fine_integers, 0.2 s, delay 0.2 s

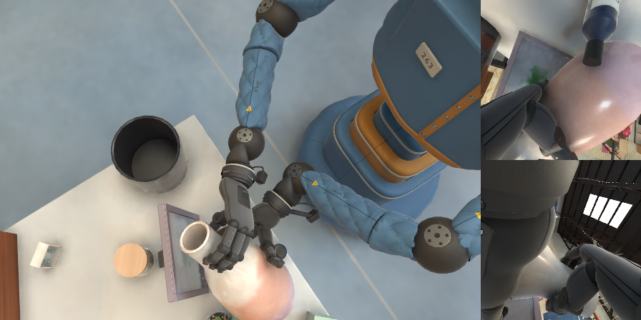R 695 25 274, 92 25 -30, -2 79 61, 56, tips 17 8 124, 27 80 125, 6 80 125, -16 80 121. L 666 80 200, 69 65 31, -69 46 56, 96, tips 17 36 107, 32 -133 104, 6 -131 107, -20 -131 104. Camera 670 90 1127, -13 -21 -97, -84 55 -1
69503,2458,27440,4062,18888,6506,5573,1700,778,12375,2656,7991,12471,560,8010,12457,-1559,8039,12071,66561,8030,19982,-785,13426,11939,9600,1674,3621,10664,3220,-13303,10359,560,-13132,10735,-2050,-13072,10410

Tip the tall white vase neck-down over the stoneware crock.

69084,840,35187,5508,18554,6923,4080,2086,5313,11184,2460,5746,11987,560,6586,12127,-1570,7523,12010,66281,7606,27714,405,13064,11951,9600,1675,3663,10584,3120,-12652,10810,560,-13133,10729,-2085,-13071,10405
